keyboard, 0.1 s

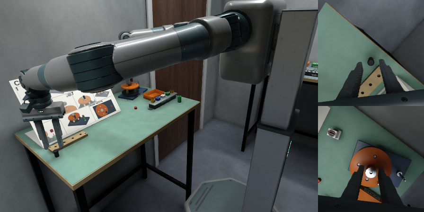R -197 413 1260, 0 100 0, 24 0 97, 35. L -414 459 660, 0 100 0, -99 0 -15, 41. Base. Camera 514, -1 43 90, 100 3 0

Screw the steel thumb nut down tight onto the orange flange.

R> a1 x35
